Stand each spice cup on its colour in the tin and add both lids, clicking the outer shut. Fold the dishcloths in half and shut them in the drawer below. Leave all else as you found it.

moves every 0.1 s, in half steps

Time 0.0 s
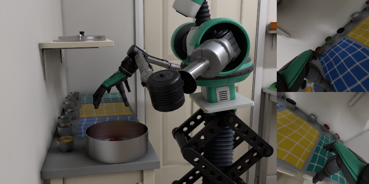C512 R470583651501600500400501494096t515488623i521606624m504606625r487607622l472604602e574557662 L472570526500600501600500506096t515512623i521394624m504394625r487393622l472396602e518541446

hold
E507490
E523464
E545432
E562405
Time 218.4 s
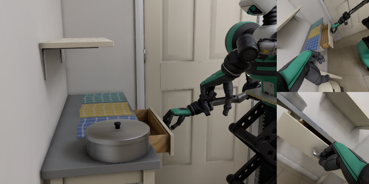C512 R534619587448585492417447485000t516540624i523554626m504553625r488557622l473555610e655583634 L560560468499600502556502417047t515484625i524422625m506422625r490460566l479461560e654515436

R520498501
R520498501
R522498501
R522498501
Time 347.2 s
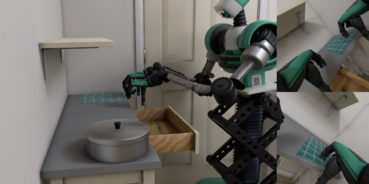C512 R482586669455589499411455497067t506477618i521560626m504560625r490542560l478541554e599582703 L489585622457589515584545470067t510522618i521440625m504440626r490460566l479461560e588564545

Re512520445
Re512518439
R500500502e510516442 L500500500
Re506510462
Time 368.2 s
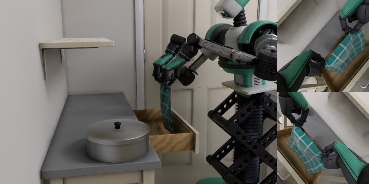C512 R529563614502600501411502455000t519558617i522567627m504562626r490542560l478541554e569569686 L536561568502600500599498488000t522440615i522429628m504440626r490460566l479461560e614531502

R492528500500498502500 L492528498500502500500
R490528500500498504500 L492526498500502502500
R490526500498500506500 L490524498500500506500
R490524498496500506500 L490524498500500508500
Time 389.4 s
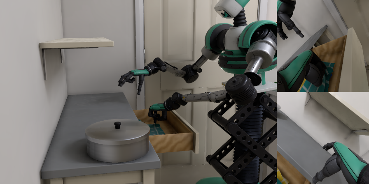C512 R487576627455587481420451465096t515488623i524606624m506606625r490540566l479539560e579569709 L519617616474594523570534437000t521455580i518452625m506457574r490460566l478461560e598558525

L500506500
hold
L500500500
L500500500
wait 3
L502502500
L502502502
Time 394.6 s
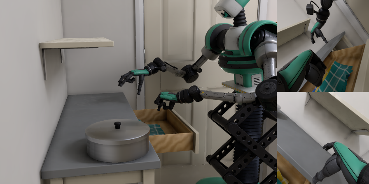C512 R487576627455587481420451465096t515488623i524606624m506606625r490540566l479539560e579569709 L523596599451582529569557456000t521455580i518452625m506457574r490460566l478461560e626562514

Re496494506 L545480424511484518500
L549484424511484516500
L543492434509486514500
L532498451506490510500
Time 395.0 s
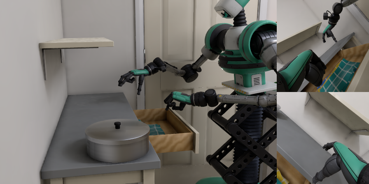C512 R487576627455587481420451465096t515488623i524606624m506606625r490540566l479539560e579568709 L532591584438573528566568468000t521455580i518452625m506457574r490460566l478461560e649563515

L517500471
L506502490500498502500
L500502498
hold
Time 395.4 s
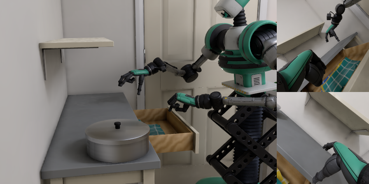C512 R487576627456587481420451465096t515488623i524606624m506606625r490540566l479539560e579568709 L535591578435571528565571472000t521455580i518452625m506457574r490460566l478461560e655563517

L504498500
L518500497502496502500
L538502492502494506500
L560506490504492508500
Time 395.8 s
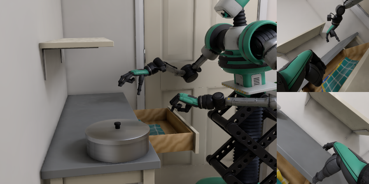C512 R487576627456587481420451465096t515488623i524606624m506606625r490540566l479539560e579568709 L538591578434570527564572473000t521455580i518452625m506457574r490460566l478461560e662565521

L572508487504488510500
L574512487504486512500
L568516489504486512500
L562520491504488510500
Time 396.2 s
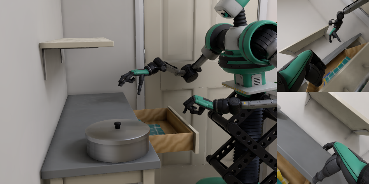C512 R487576627455587481420451465096t515488623i524606624m506606625r490540566l479539560e579568709 L554593575426563523560578482000t521455580i518452625m506457574r490460566l478461560e684565544

L556526494502492508500
L546532496502492506500
L534534499502494504500
L518534499500496502500
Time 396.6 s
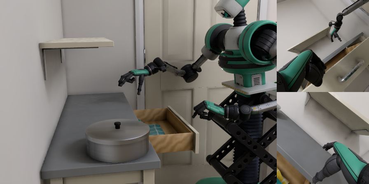C512 R487576627455587481420451465096t515488623i524606624m506606625r490540566l479539560e579568709 L563599573421559519557581487000t521455580i518452625m506457574r490460566l478461560e693562562

L506534500
L498532500
L496530500e488514495
L494524500e488512489
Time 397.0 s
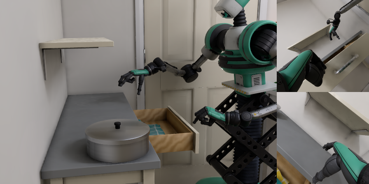C512 R487576627455587481420451465096t515488623i524606624m506606625r490540566l479539560e579569709 L564606573421559518557581487000t521455580i518452625m506457574r490460566l478461560e691565564

L494518498e490510490
L496510498e494504494
hold
hold
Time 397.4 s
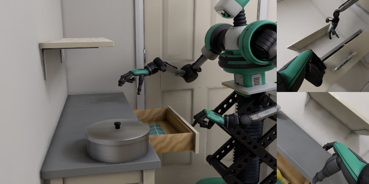C512 R487576627455587481420451465096t515488623i524606624m506606625r490540566l479539560e579568709 L563609573421559518557581487000t521455580i518452625m506457574r490460566l478461560e690566563

hold
hold
L496500500
L492500500
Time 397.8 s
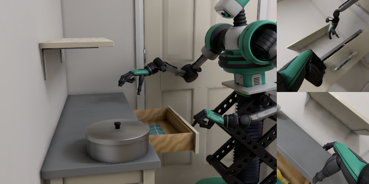C512 R487576627455587481420451465096t515488623i524606624m506606625r490540566l479539560e579568709 L562609573421559518557581487000t521455580i518452625m506457574r490460566l478461560e689566563

L488502498
L486502497
L484502497
L484500499
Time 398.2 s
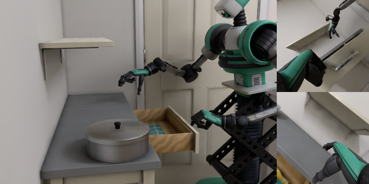C512 R487576627455587481420451465096t515488623i524606624m506606625r490540566l479539560e579568709 L559610572421559518557581487000t521455580i518452625m506457574r490460566l478461560e687568561

L482500499500502500500
L480500497
L480502495i500502499
L476502495
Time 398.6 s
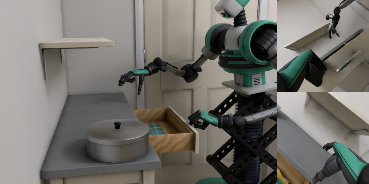C512 R487576627455587481420451465096t515488623i524606624m506606625r490540566l479539560e579568709 L556609572421559519557581486000t521455580i519460621m506457574r490460566l478461560e684570559

L472502493
L468502493i498491504
L464504491i497487506
L462504490i497485507
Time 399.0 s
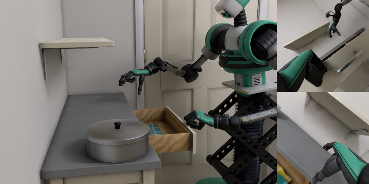C512 R487575627455587481420451465096t515488623i524606624m506606625r490540566l479539560e579568709 L551609571422559519557581486000t521456580i520464619m506457574r490460566l478461560e681573557

L462504490i497484507
L460504490i496483507
L458502492i497483506
L458502490i496481507
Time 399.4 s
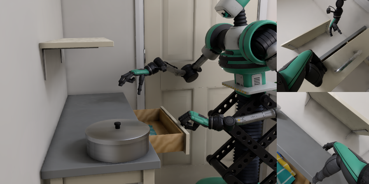C512 R487576627455587481420451465096t515488623i524606624m506606625r490540566l479539560e579568709 L544610570422559519557581486000t521456580i519462620m506457574r490460566l478461560e675576554

L456502490i496480507
L456502490
L454500492i496481506
L454498492
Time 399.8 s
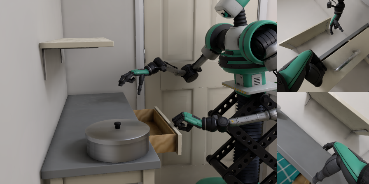C512 R487576627455587481420451465096t515488623i524606624m506606625r490540566l479539560e579568709 L536610569422559519558581487000t521456580i518459622m506457574r490460566l478461560e668579551

L452498492i497482505
L452498490i496481505
L450498490i496480505
L448496490
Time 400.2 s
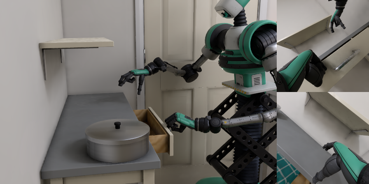C512 R487576627455587481420451465096t515488623i524606624m506606625r490540566l479539560e579568709 L528611567422559519558580487000t521456580i518457623m506457574r490460566l478461560e661581548

L448496490i496478505
L448496490i496480505
L446494490i496479505
L444494490i496479505
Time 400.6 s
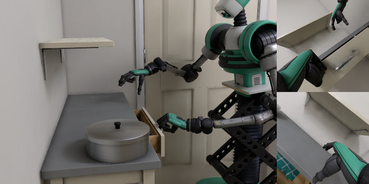C512 R487576627455587481420451465096t515488623i524606624m506606625r490540566l479539560e579568709 L518610566422559519558580486000t521456580i518457623m506457574r490460566l478461560e652583546

L446496490i496477505
L454496492i496476505
L462496494i496476505
L476494495i496476504
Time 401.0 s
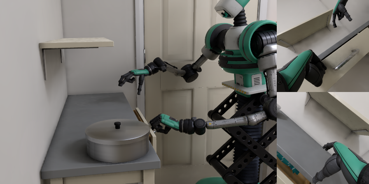C512 R487576627455587481420451465096t515488623i524606624m506606625r490540566l479539560e579568709 L511611564422559519558580487000t521456580i518454624m506457574r490460566l478461560e644584545

Li496476504
Li496476504
Li496475504
L490494498
L486494499i496475504
L484494499
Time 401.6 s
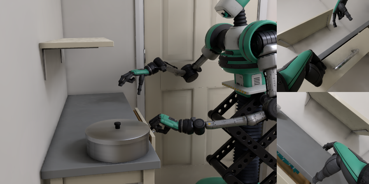C512 R487576627455587481420451465096t515488623i524606624m506606625r490540566l479539560e579568709 L511611564422559519558580487000t521456580i517453624m506457574r490460566l478461560e643584545

L482494497i496475504
L482494497
L482492497
L482492499
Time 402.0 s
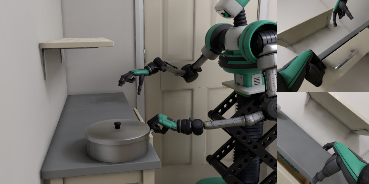C512 R487576627455587481420451465096t515488623i524606624m506606625r490540566l479539560e579568709 L509611564422559519558580487000t521456580i517452625m506457574r490460566l478461560e641584544

L482494497
L482494497
L482494499
L482494499
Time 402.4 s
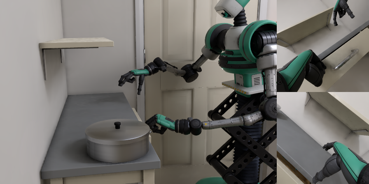C512 R487576627455587481420451465096t515488623i524606624m506606625r490540566l479539560e579568709 L507611564422559519558580487000t521456580i517452625m506457574r490460566l478461560e639584544

L482494499
L482494499
L482494499
L482494497
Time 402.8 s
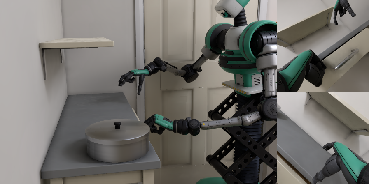C512 R487576627455587481420451465096t515488623i524606624m506606625r490540566l479539560e579568709 L505611563422559519558580487000t521456580i517451625m506457574r490460566l478461560e637584544

L482494497
L482494499
L482494499
L482494499i496477503
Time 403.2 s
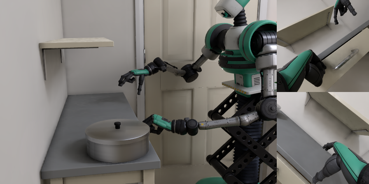C512 R487576627455587481420451465096t515488623i524606624m506606625r490540566l479539560e579568709 L503611563422559519558581487000t521456580i517452625m506457574r490460566l478461560e635584544

L480494497
L478496497
L478498495
L498502500500500500500
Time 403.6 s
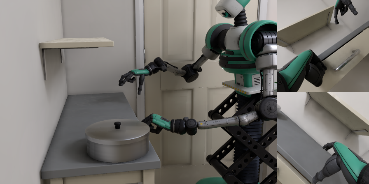C512 R487575627455587481420451465096t515488623i524606624m506606625r490540566l479539560e579568709 L502610563422559519558581487000t521456580i518456623m506457574r490460566l478461560e634584544

Li495471505
L494498500i496473504
hold
hold
Li496476503
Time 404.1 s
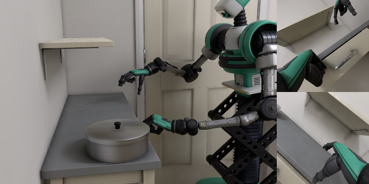C512 R487576627455587481420451465096t515488623i524606624m506606625r490540566l479539560e579568709 L503611563422560519558580486000t521456580i517451625m506457574r490460566l478461560e635584543

hold
L496494502500498504500
L506492504
L520488505i496478503
L534488505498498502500i497480502
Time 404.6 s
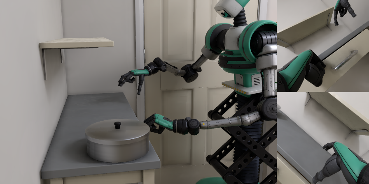C512 R487576627455587481420451465096t515488623i524606624m506606625r490540566l479539560e579568709 L505610564421559519557581487000t521456580i515440627m506457574r490460566l478461560e638584545

L546488504i498486501
L552486504498500498500i501505499
L556480502500500494500i502513498
L558476500500500492500i502514498
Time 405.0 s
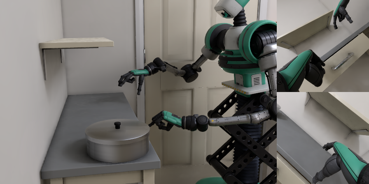C512 R487576627455587481420451465096t515488623i524606624m506606625r490540566l479539560e579568709 L516607564422560517559580486000t521456580i516441627m506457574r490460566l478461560e649582543

L562470495498500492500i502510498
L564466493498500492500i501506498
L556470494500500492500
L542476496500500494500
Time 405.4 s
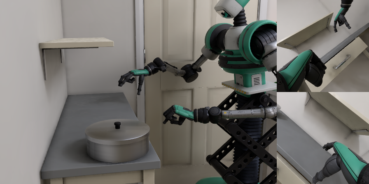C512 R487576627455587481420451465096t515488623i524606624m506606625r490540566l479539560e579568709 L529601563426565517563576486000t521456580i518454624m506457574r490460566l478461560e661575535

L522486497
Li500498501
hold
hold
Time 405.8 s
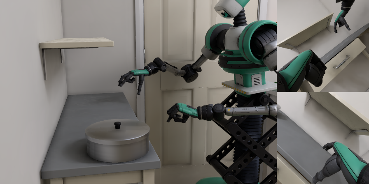C512 R487576627455587481420451465096t515488623i524606624m506606625r490540566l479539560e579568709 L532599563427566517564575485000t521456580i518453624m506457574r490460566l478461560e664573533

hold
Lt500500507i499492502m500500503
Lt498507527i499476504m499499518r500501511l500501504
Lt496530542i499457503m498480540r499490538l501502523
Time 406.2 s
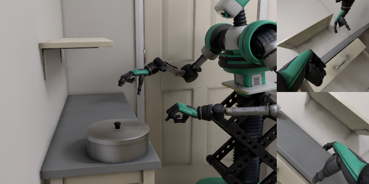C512 R487576627455587481420451465096t515488623i524606624m506606625r490540566l479539560e579568709 L532599563427566517564575485000t520458598i517440628m506457586r490461573l478462562e664573533

Lt495548535i502454499m498450545r498462553l497479545
Lt496549516i504468497m499441530r498436541l493443540
Lt498528502i502482496m500457510r499444517l494436518
Lt499513498i502487497m500480501r500473501l498460499
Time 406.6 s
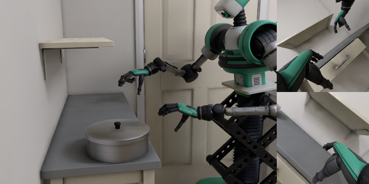C512 R487576627455587481420451465096t515488623i524606624m506606625r490540566l479539560e579568709 L531599563427566517564575485094t515509624i519403627m504397626r488399623l472405607e663573533

Lm500494499r500489498l501486495
Ll500494497
Ll500495497
hold
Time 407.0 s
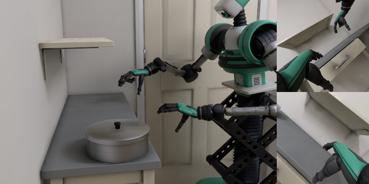C512 R487576627455587481420451465096t515488623i524606624m506606625r490540566l479539560e579568709 L531599563427566517564575485096t515512623i520396625m504394625r488393622l472397603e663573533

hold
hold
hold
hold
